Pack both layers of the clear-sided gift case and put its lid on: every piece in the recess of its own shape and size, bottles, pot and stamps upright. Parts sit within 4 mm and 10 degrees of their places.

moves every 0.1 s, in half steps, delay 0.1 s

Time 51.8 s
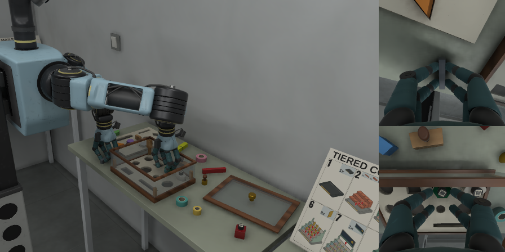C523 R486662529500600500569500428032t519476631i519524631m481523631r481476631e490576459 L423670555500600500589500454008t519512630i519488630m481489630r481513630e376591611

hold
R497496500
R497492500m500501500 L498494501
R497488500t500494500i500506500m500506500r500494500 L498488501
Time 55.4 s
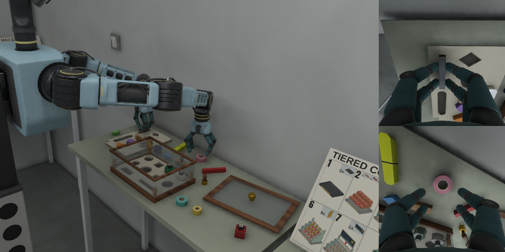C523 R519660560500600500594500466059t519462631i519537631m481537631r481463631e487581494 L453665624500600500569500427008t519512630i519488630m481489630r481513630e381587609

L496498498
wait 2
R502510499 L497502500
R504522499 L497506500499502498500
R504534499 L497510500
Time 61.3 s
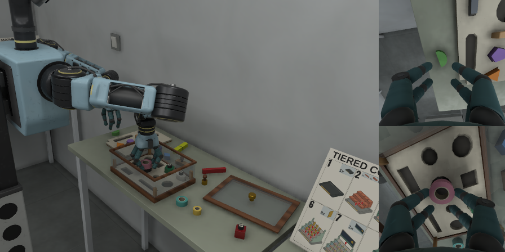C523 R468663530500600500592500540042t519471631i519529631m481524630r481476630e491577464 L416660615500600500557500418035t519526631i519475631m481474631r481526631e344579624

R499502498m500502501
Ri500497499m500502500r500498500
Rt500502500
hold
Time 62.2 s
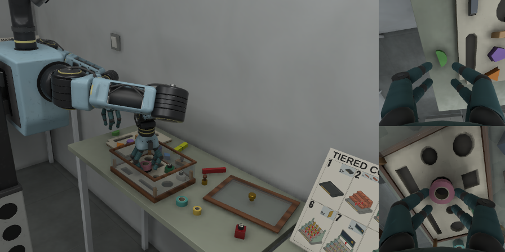C523 R468664530500600500592500540043t519471632i519530631m481527631r481473631e491577464 L416660615500600500557500418035t519526631i519475631m481474631r481526631e344579624

R497508500 L502534499
R499512498t500502500i500497499 L500538500
R499512498t500501500m500501500r500499500 L499538498
R499512498 L497534497500500500500t500494500i500506500m500506500r500494500
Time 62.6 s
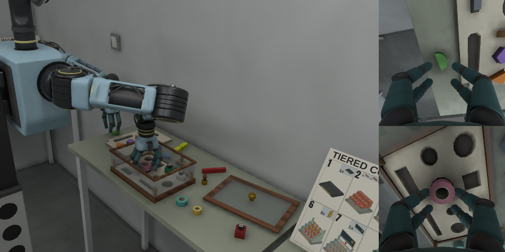C523 R467665530500600500592500540043t519471631i519530631m481526631r481474631e491578464 L416665615500600500555500417035t519526631i519475631m481474631r481526631e346582624

R498510501 L499526498t500490500r500489500
R497508503t500502500i500496500r500501500 L499518498t500495500i500506500m500506500r500495500
R499504498t500503500i500495500m500498500r500502500 L499510498t500495500i500506500m500506500r500494500
R501502492t500504499i500494499m500497499r500503499 Lt500498499i500503499m500503499r500497499
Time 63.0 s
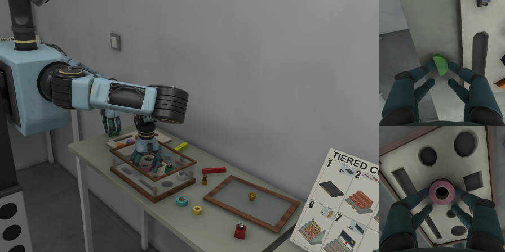C523 R467667530500600500592500540043t519471631i519530631m481527631r481473631e491578465 L416670615500600500555500417022t519518631i519481631m481480631r481519631e347584623

R501500492t500503499i500495499m500498500r500502500 Lt500495498i500507497m500507497r500492497
R499500496t500502500i500497500r500501500 Lt500493497i500510496m500509496r500490496
Rt500500501i500499500m500501500r500499500 Lt500494498r500492497
Rt500498500i500501500m500502500r500498500 Lm500505499
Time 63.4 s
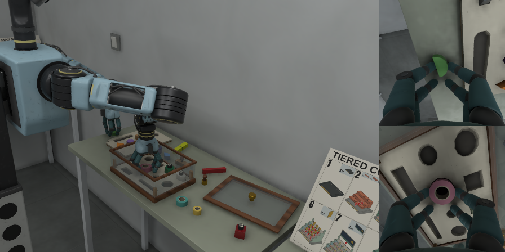C523 R468667530500600500592500540042t519471631i519530631m481525631r481475631e490578465 L416670615500600500555500417017t519516630i519483631m481488629r481510628e347584623

Rt500496500i500503500m500505500r500495500 Lm500502500
Rt500495500i500505500m500506500r500494500 Lr500499500
Ri500505500m500507500r500493500
Ri500505500
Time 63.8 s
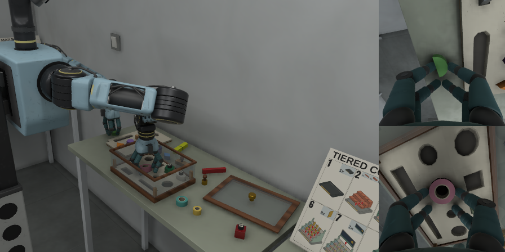C523 R468667530500600500592500540050t519467631i519533631m481529631r481471631e490578465 L416670615500600500555500417017t519516630i519483631m481491628r481508628e347584623

Ri500502500
Rt500497500i500502500m500504501r500496501 L499498498
R497498500i500501500 L499494498
R497496500t500497499m500503500 L499486498500498500500
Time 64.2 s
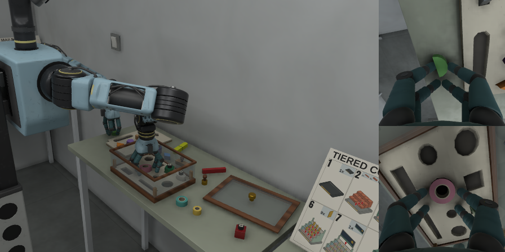C523 R468667530500600500592500540056t519464631i519536631m481535631r481465631e490578465 L416670615500600500555500417017t519516630i519483631m481491628r481507628e347584623

R499494498t500499500 L499474498500492500500
R500488500 L497464500500484500500
R500474500 L496460498500474500500
R499458498 L496462498500464500500
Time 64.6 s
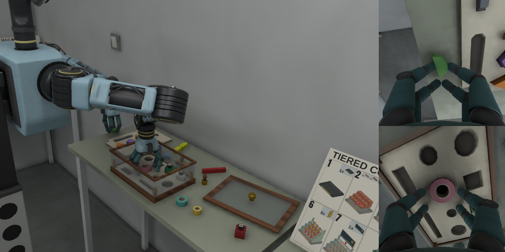C523 R468665530500600500592500540057t519463631i519536631m481536631r481464631e490578464 L416665615500600500561500421017t519516630i519483631m481491628r481507628e345582624

R499440498 L499468498500456500500
R500426503 L499472498500450500500
R505416525 L496476498500446500500e498490501
R511410551498498501500 L496478498500446500500e498488501
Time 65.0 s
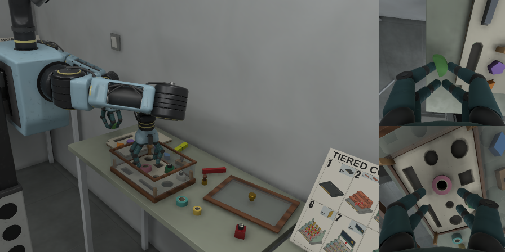C523 R468654531500600501592500540057t519463631i519536631m481536631r481464631e490574462 L416660615500600500580500440017t519516630i519483631m481491628r481507628e344580624

R519418586 L496482498500444500500
R526428613500496500500 L497484500500442500500
R529446634 L497486500500438500500
R530460644502496499500 L497486500500436500500
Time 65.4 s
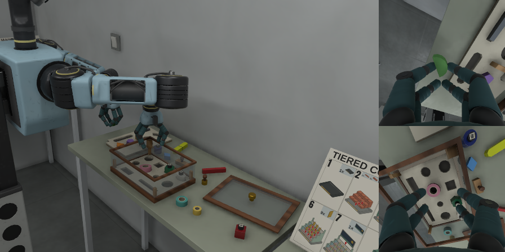C523 R472642547500600500591500541057t519463631i519536631m481536631r481464631e491569475 L416658615500600500595500470017t519516630i519483631m481491628r481507628e343579624

R530476646e474494635 L497486497500434500500
R531488648502496499500 L497486497500434500500
R533502644 L497488497500432500500e503496500
R531516635502496499500 L496488498500430500500
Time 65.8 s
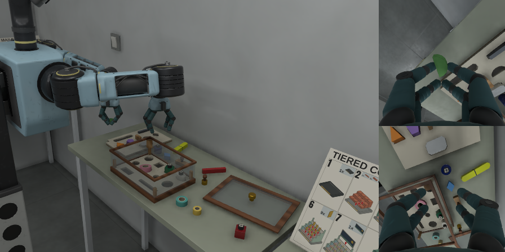C523 R477639572499600499590501543057t519463631i519536631m481536631r481464631e486569497 L416655615500600500600500507017t519516630i519483631m481491628r481507628e342579624

R525540609 L496490498500428500500
R517558577503498497500 L496490498500428500500
R510562541 L497490497500426500500
R506556516 L496490495500426500500
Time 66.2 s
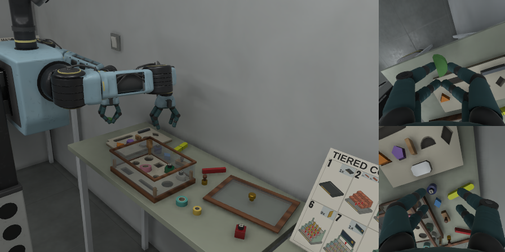C523 R481646587499600499590501544057t519463631i519536631m481536631r481464631e477575513 L415654615500600500588500547017t519516630i519483631m481491628r481507628e342579624

R504540502 L498492494500424500500
R503524497 L498492494500424500500
R500512497 L497494497500424500500
L497494497500422500500
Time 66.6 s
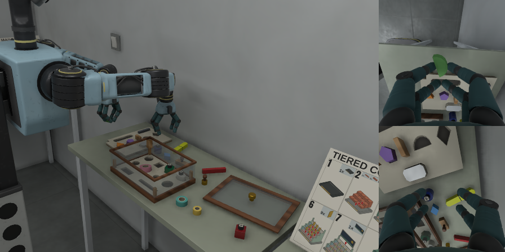C523 R481652588500600500590500544057t519463631i519536631m481536631r481464631e476578514 L415653614500600500560500580017t519516630i519483631m481491628r481507628e341579624

L496494498500422500500
L497494497500420500500e503498500
L497494497498420501500
L497496497498420501500
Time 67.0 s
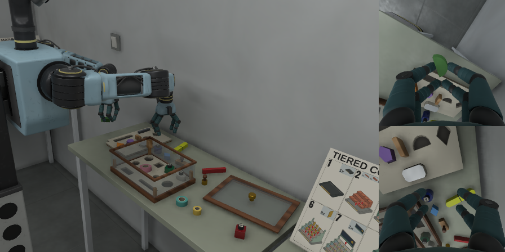C523 R481652588500600500590500544057t519463631i519536631m481536631r481464631e476578514 L414652614500600500519500598017t519516630i519483631m481491628r481507628e340579624

L497496497500420500500
L496498498500418500500
L497498497500418500500
L497498497500420500500
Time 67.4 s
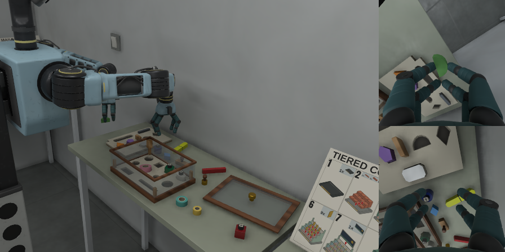C523 R481652588500600500590500544057t519463631i519536631m481536631r481464631e476578514 L414652614500600500473500596017t519516630i519483631m481491628r481507628e340580624

L497498497500426500500
L497498497500432500500
L497500497500446500500
L497502497500460500500e503498500
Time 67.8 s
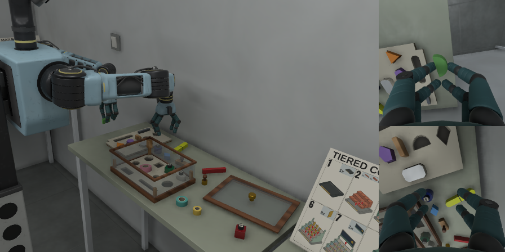C523 R481652588500600500590500544057t519463631i519536631m481536631r481464631e476578514 L414652614500600500437500578017t519516630i519483631m481491628r481507628e339581624

L497502497500476500500
L500500497500486500500
L500498497500492500500
L500498497
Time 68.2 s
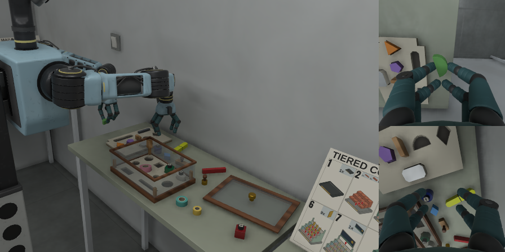C523 R481652588500600500590500544057t519463631i519536631m481536631r481464631e476578514 L414652614500600500429500570017t519516630i519483631m481491628r481507628e339580624

hold
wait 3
R502500496 L500498497
L502498496
hold
